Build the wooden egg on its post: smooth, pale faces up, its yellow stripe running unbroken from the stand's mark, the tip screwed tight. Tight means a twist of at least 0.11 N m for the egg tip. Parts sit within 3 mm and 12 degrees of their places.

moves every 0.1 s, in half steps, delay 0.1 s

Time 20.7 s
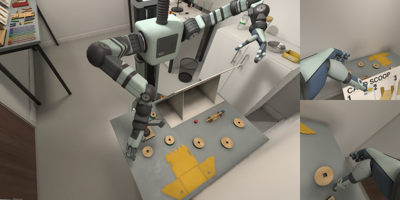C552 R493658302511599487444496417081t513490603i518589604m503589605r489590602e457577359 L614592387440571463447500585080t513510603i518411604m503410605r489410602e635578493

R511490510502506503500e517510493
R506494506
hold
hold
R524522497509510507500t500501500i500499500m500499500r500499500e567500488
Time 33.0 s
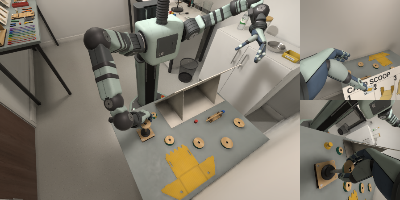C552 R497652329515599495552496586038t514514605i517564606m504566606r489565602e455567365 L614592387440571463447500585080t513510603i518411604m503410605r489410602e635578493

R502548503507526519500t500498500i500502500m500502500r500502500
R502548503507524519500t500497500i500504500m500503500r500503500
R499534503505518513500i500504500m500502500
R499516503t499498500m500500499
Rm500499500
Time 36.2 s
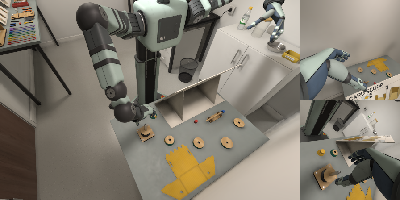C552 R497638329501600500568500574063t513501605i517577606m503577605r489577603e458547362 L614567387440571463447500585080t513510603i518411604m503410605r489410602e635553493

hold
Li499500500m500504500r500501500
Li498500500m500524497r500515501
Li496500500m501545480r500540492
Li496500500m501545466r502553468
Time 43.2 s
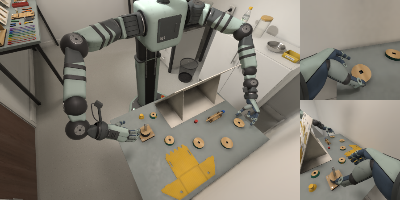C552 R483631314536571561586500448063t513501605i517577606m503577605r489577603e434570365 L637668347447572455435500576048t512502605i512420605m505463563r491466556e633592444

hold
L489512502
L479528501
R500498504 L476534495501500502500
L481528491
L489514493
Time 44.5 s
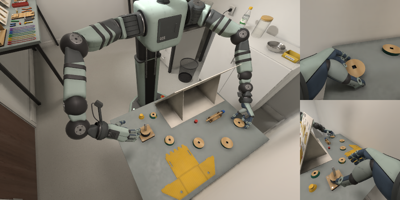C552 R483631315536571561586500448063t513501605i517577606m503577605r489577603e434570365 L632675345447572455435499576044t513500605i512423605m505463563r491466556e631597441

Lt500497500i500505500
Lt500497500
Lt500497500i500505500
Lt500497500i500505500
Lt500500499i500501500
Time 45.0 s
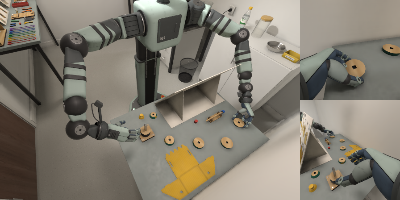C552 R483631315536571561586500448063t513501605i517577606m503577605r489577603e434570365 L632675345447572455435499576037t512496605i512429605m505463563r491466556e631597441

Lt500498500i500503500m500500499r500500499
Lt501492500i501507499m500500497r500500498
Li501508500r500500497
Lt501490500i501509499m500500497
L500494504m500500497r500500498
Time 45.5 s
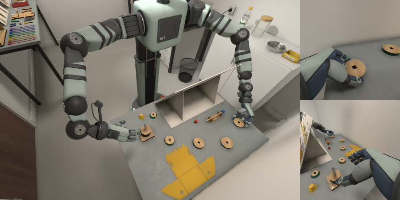C552 R483631315536571561586500448063t513501605i517577606m503577605r489577603e434570365 L632675345447572455435499576035t513495604i513431605m505463560r491466553e631597441

L500472504499502498500i500509499r500500498
L501446502499506498500m500500497r500500498
L501416502498512501500i501509500r500500498e519454517
L499400503498518501500
L500390504500522500500m500500498r500499498
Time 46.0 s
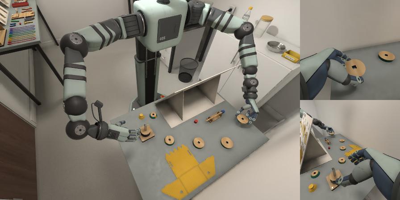C552 R483631315536571561586500448063t513501605i517577606m503577605r489577603e434571365 L632660345444571458441501581035t513495604i513431605m505463556r491466550e635587445

L499390503500522500500
L500390504500522500500
L498390508500522500500m500499498r500499498
L494392517500522500500
L488394528500520500500
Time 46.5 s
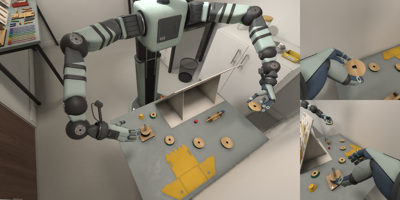C552 R483631314536571561586500448063t513501605i517577606m503577605r489577603e434571365 L631631347437572470458501591035t513495604i513431606m505462553r491465548e636570449

L481402543500520500500
L477410555500522500500
L471420568501522502500e506462557
L467428578500522500500e506470561
L465436583500522500500
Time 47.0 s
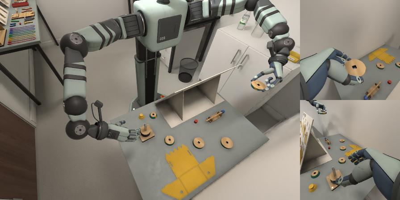C552 R483631315536571561586500448063t513501605i517577606m503577605r489577603e434571365 L625609361433572482476501597035t513495604i513431606m505462553r491465547e638558464

L464440584500522500500
L464444584502522499500
L464446584502520499500
L468452575501518502500
L475462559501516502500
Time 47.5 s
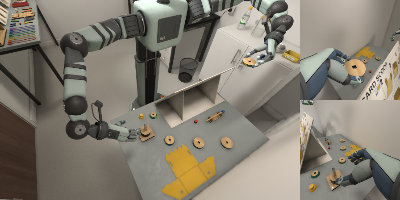C552 R483631315536571561586500448063t513501605i517577606m503577605r489577603e434571365 L616594383431572495493501600035t513495604i513431606m505462553r491465547e637554482

L485478534
L495492512500504500500
hold
L501500502
hold
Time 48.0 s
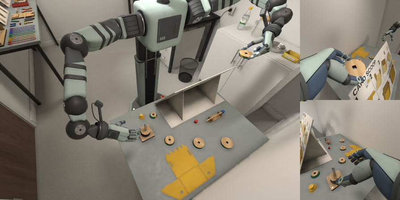C552 R484631314536571561586500448063t513501605i517577606m503577605r489577603e434571364 L614591387430572498498500600035t513495604i513431606m505462553r491465547e637553485

hold
L499498505
hold
hold
hold
B500500498
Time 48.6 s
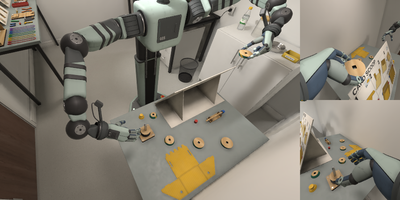C552 R483631315536571561586500448063t513501605i517577606m503577605r489577603e434571365 L614591387430572498498500600035t513495604i513431606m505462553r491465547e637553485

B500500491
B500500482
B500499472
B500499463
B500499453
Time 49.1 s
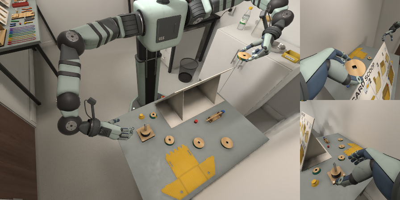C552 R472631317541571558581500442063t513501605i517577606m503577605r489577603e426571371 L608591380430572503505500600035t513495604i513431606m505462553r491465547e638553476

B500499445
B501499438
B501499433
B500499427
B500499422
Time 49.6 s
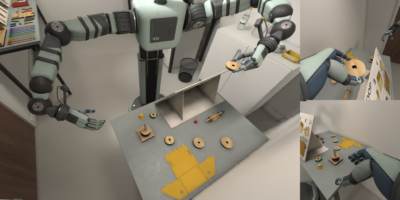C552 R438631330553571547566500425063t513501605i517577606m503577605r489577603e406571393 L585591360433572519528500596035t513495604i513431606m505462553r491465547e636553446

B500499419
B501498416
B501498416
B500499416
B500499417
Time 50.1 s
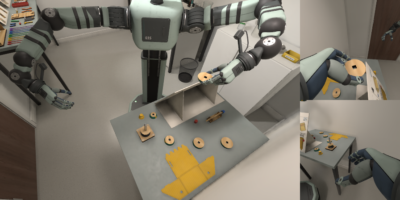C552 R400631358565571529540500409063t513501605i517577606m503577605r489577603e389571428 L548591343442572538555500583035t513495604i513431606m505462553r491465547e624553410

B500498420
B501498425
B500499430
B500499435
B500499441
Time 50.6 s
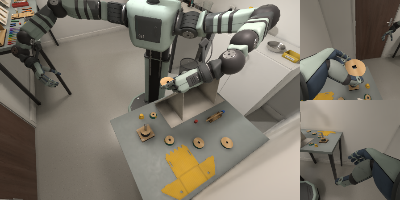C552 R375631392570571511515500401063t513501605i517577606m503577605r489577603e382571462 L513591338454572553576500565035t513495604i513431606m505462553r491465547e604553382

B501499449
B500500458
B500500467
B500500477
B500499486
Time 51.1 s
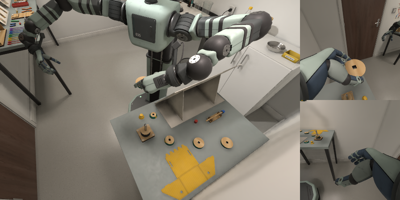C552 R365631413571571500500500400063t513501605i517577606m503577605r489577603e382571480 L495591339462572559584500554035t513495604i513431606m505462553r491465547e591553370

hold
hold
hold
L505522497
L507546491
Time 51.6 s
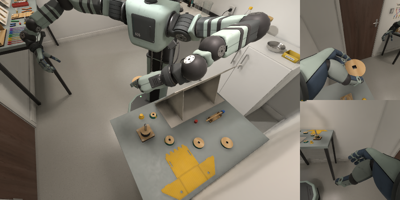C552 R365631414571571500499500400063t513501605i517577606m503577605r489577603e382571482 L494593339463572559585501553035t513495604i513431606m505462553r491465547e590554369

L510570485
L509586481500500500500
L510596478
L510596478
L511598480
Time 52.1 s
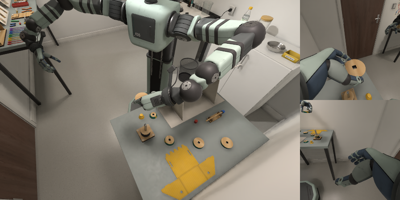C552 R365631414571571500499500400063t513501605i517577606m503577605r489577603e382571482 L496615333463572559585500553035t513495604i513431606m505462553r491465547e587560364

L511598480
L511596480t502490500i500509499r500499500
L511590480
L510574482
L508554486
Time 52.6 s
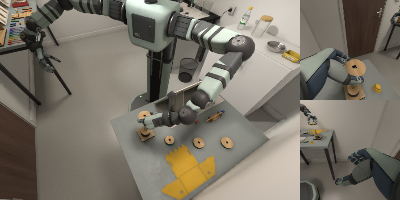C552 R365631414571571500499500400063t513501605i517577606m503577605r489577603e382571482 L498639328463571560585500553035t514495605i512431605m505462553r491464547e580569358

L505528492
hold
Lt499490500
hold
hold
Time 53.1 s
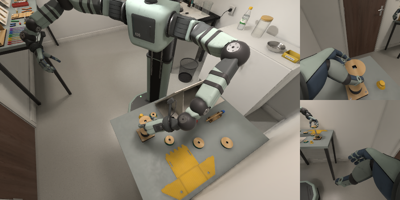C552 R365631414571571500499500400063t513501605i517577606m503577605r489577603e382570482 L499643327463571559585500553035t513494605i512431605m505462553r491464547e579571357

hold
L500498500
hold
L500498500
hold
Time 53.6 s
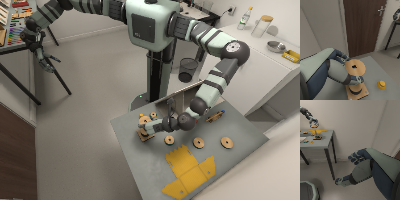C552 R365631414571571500499500400063t513501605i517577606m503577605r489577603e382571482 L498643327463571559585500553035t513494605i512431605m505462553r491464547e579571357

hold
hold
L503510505
L505520509499500503500
L504522507
L504518502
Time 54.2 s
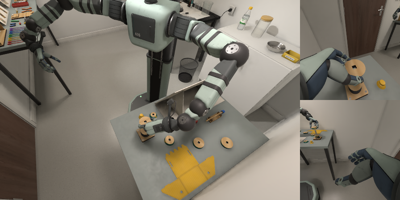C552 R365631414571571500499500400063t513501605i517577606m503577605r489577603e382571482 L499646328462571559585501553035t513494605i512431605m505462553r491464547e579573357

L503518501
L503520501
L501520502
L501522502
L502532503
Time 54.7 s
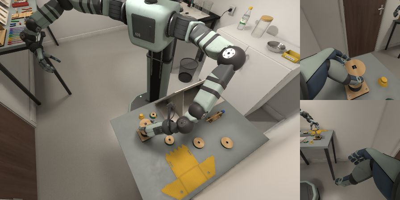C552 R365631414571571500499500400063t513501605i517577606m503577605r489577603e382571482 L499652327462571559585501553035t513494605i512431605m505462553r491464547e577576356

L504542502
L503548501
L503546501t499492500
L503536501
L503522501
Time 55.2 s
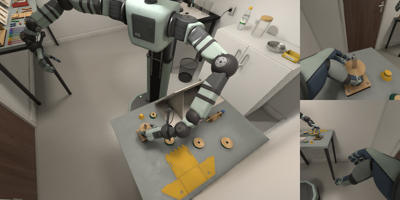C552 R365631414571571500499500400063t513501605i517577606m503577605r489577603e382571482 L499663328462571559585501553035t513494605i512430605m505462553r491464547e573584354

hold
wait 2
Lt500496500i501505500
Lt501500500i500501500
Lt500501500i500499500
hold
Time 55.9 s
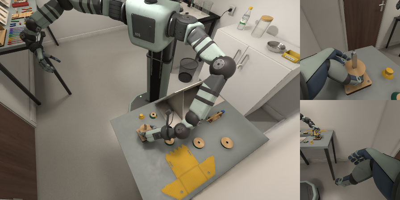C552 R365631414571571500499500400063t513501605i517577606m503577605r489577603e382571482 L499664328462571559585501553036t513495605i512429605m505462553r491464547e573584354

Lt500501500i500499500
Lt500501500i500499500
Lt500505500i500495500
Lt499508500i500491500m500501504r500501504
Lt499506500m500502506r500502505
Lt500502500m500502506r500502506
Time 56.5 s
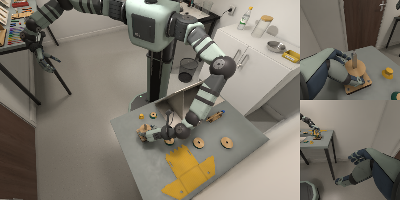C552 R365631414571571500499500400063t513501605i517577606m503577605r489577603e382571482 L499664328462571559585501553046t513502605i512422605m505463555r491464549e573584354

Lm500500505r500501504
Lm500499504r500501503
hold
hold
L509476492500498500500m500500501r500500501
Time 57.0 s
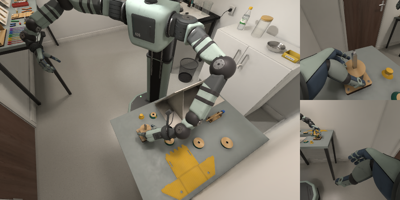C552 R365631414571571500499500400063t513501605i517577606m503577605r489577603e382571482 L499664328462571559585501553048t513502605i512419605m505463562r491467555e573584354

L518454480500494500500
L535444468497478499500
L552450462496458498500e572476532
L568460453496444498500e580482546
L581472448496438498500e574492547
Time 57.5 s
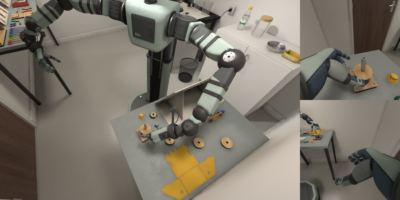C552 R365631414571571500499500400063t513501605i517577606m503577605r489577603e382570482 L506653319451573548572501570048t513502605i512419605m505463562r491466555e587578361

L587486442498436497500e565500547
L588498441499434494500
L590502440499432494500
L591504442499432494500
L591504446499434494500
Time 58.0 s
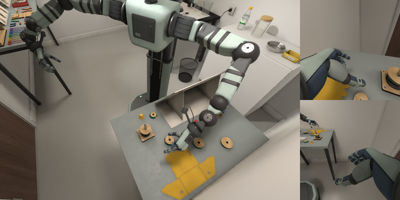C552 R365631414571571500499500400063t513501605i517577606m503577605r489577603e382571482 L529651302436576512520501598048t513502605i512419605m505463562r491466556e601579372

L593504452500434496500
L598504465501432495500
L601504482501432495500
L604504506503434494500
L602506528504432495500
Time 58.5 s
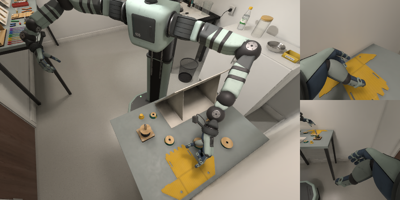C552 R365631414571571500499500400063t513501605i517577606m503577605r489577603e382571482 L554653292445580475460501592048t513502605i512419605m505463562r491466556e608583381

L595506546504432495500
L588506559504434495500
L582506563507436496500
L577508564508438498500
L570504556505442497500
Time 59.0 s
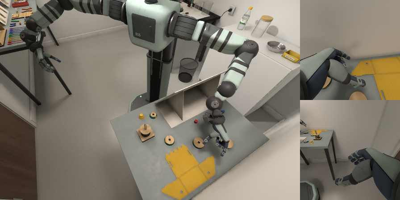C552 R365631414571571500499500400063t513501605i517577606m503577605r489577603e382571482 L579654304470583453415500553048t513502605i512419605m505463562r491466556e613588390

L564506550505448497500
L562510547506450499500
L564516546506450499500
L564528541507448500500
L559540533507450500500
